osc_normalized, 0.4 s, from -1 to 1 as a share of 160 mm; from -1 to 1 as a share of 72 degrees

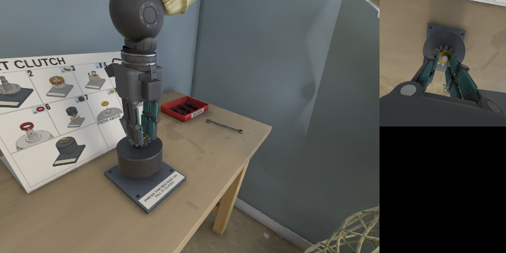R 828 -284 150, 0 -1 -100, -81 -59 0, 25. Camera 804 76 375, -20 -84 -50, -98 18 10

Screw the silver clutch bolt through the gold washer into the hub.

[-0.010, -0.011, 0.001, -0.001, -0.001, 0.131, 0.84]
